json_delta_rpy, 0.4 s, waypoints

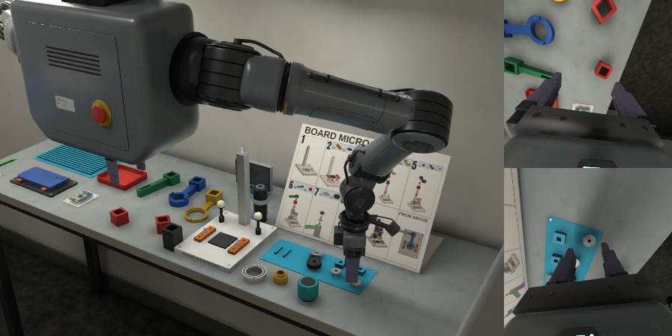R 344 -360 42, 0 1 -100, -89 -46 0, 48. L 315 326 139, 0 0 -100, -100 3 0, 94. Base. Camera -789 -844 914, 74 50 -44, 55 -83 -2

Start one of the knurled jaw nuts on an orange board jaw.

{"right": {"position": {"x": -2.2, "y": -7.2, "z": -5.5}, "rotation": {"roll": -0.5, "pitch": -0.2, "yaw": 2.0}}, "left": {"position": {"x": 0.3, "y": 0.2, "z": 0.3}}, "base": {"forward": 0.1, "left": 0.0, "turn_left": 0.0}}
